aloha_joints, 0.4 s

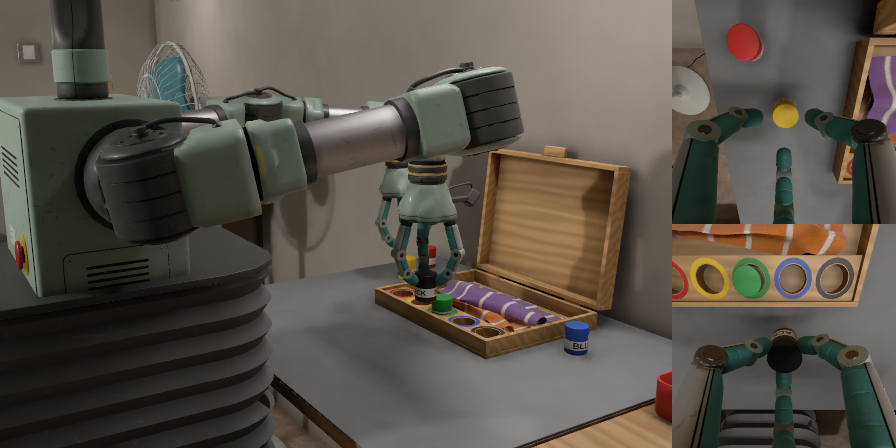R joints 102 18 -103 90 -108 97 -19, 516 -47 112, 0 0 -100, -50 -86 0, 31, tips 0 -23 146, 21 12 146, -20 11 146. L joints 94 21 -103 41 -109 96 -69, 692 255 87, 10 -1 -99, 50 -87 6, 50, tips 0 33 146, 28 -17 146, -29 -17 146. Torso joints 259. Base. Camera -166 -958 451, 48 85 -22, 87 -50 -1
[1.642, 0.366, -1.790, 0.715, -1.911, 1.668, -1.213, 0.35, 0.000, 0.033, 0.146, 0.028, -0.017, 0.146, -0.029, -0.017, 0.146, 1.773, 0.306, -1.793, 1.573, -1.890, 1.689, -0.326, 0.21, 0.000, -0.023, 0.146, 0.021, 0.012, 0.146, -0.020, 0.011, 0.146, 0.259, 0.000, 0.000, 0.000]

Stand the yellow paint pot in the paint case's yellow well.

[1.642, 0.366, -1.790, 0.716, -1.911, 1.668, -1.212, 0.35, 0.000, 0.033, 0.146, 0.028, -0.017, 0.146, -0.029, -0.017, 0.146, 1.761, 0.360, -1.850, 1.357, -1.864, 1.679, -0.598, 0.11, 0.000, -0.013, 0.142, 0.008, 0.004, 0.140, -0.007, 0.004, 0.140, 0.259, 0.000, 0.000, 0.000]
